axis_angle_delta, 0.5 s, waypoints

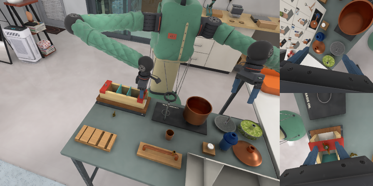R 632 -225 877, -1 0 -100, 99 -15 -1, 56. L 756 248 1043, 34 -2 -94, -94 -11 -34, 110. Base. Camera 1319 -222 1525, -73 -2 -69, -8 99 6

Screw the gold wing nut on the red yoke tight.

right position: 0.0 0.1 -0.1; rotation: 0.14 0.97 -0.18 0.1; gripper: 1.6
left position: 0.1 0.0 0.0; rotation: 0.33 0.94 -0.03 0.1
base: 0.0 0.0 0.0
